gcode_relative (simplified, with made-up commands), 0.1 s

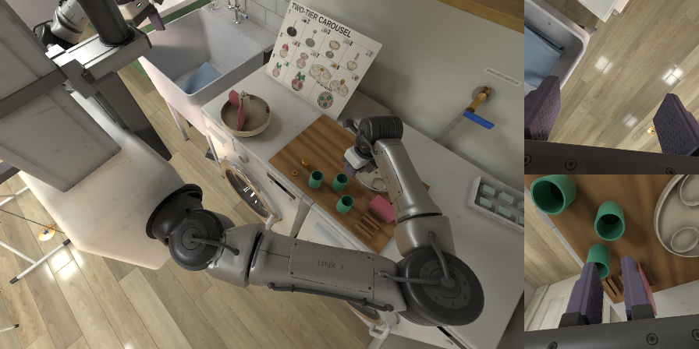R 466 -367 160, 0 1 -100, 93 -36 0, 22. L 375 377 319, 7 -20 -98, -94 -34 0, 94. Base. Camera 37 -388 770, 35 31 -88, 64 -77 -2

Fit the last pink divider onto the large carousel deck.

T1 G91 G1 X1.3 Y-23.5 Z-3.2 A0.1 B0.0 C1.5 S22.0
